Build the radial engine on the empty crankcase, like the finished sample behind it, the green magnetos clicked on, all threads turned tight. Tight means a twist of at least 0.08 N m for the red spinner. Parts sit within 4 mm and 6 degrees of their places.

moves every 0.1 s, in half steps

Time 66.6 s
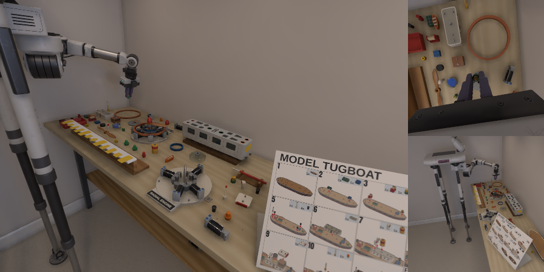C525 R388587560477596515552499585015e316516526

R559502379498468500500
R561502380498468500500
R561502380498468500500
R559500379500468500500
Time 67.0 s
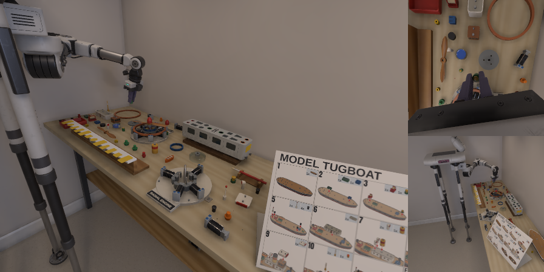C525 R401587535474596509531500595015e326516530

R559500379500468500500
R558500381498468500500e580516518
R558500381498468500500
R558502381498468500500
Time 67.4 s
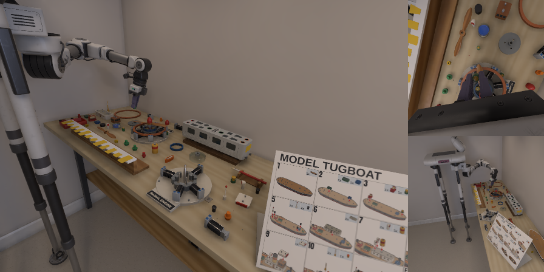C525 R412587513473596503511500599015e344518534

R558500381498468500500
R558500381498468500500
R558500381500468500500
R558500381500468500500e607514486
